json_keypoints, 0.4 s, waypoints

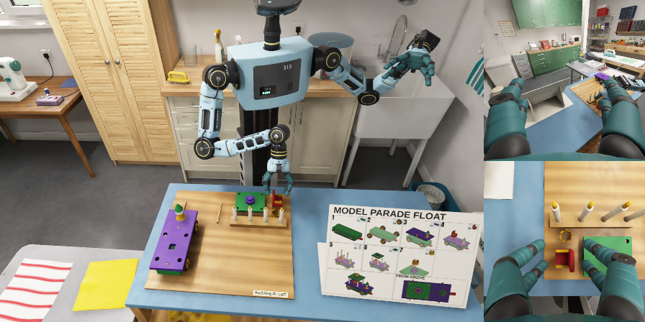R 411 -106 111, 39 -16 -91, -38 -93 0, 54, tips 19 -35 131, 19 35 131, -19 35 131, -19 -35 131. L 402 339 500, 60 -79 -16, -80 -59 -7, 112, tips 19 66 131, 19 -66 131, -19 -66 131, -19 66 131. Base. Camera 1114 -428 945, -72 19 -66, 29 95 -4
{"right": {"points": [363.9, -86.6, 219.4, 424.6, -71.4, 110.6, 396.9, -139.9, 110.7], "thumb": [18.7, -35.2, 130.7], "index": [18.6, 35.0, 131.2], "middle": [-18.6, 34.8, 131.0], "ring": [-18.6, -34.8, 131.0]}, "left": {"points": [330.7, 433.5, 520.2, 349.2, 300.1, 496.0, 454.9, 378.2, 505.0], "thumb": [18.6, 66.1, 131.0], "index": [18.6, -66.1, 131.0], "middle": [-18.6, -66.1, 131.0], "ring": [-18.6, 66.1, 131.0]}, "base": [0.0, 0.0, 0.000]}

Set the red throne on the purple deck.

{"right": {"points": [365.7, -86.7, 186.7, 426.4, -71.6, 77.8, 398.7, -139.9, 77.9], "thumb": [18.7, -35.3, 130.8], "index": [18.6, 34.9, 131.6], "middle": [-18.6, 34.8, 130.9], "ring": [-18.6, -34.6, 131.1]}, "left": {"points": [330.7, 433.7, 520.2, 349.3, 300.3, 496.0, 455.0, 378.4, 504.9]}, "base": [0.0, -0.1, 0.000]}
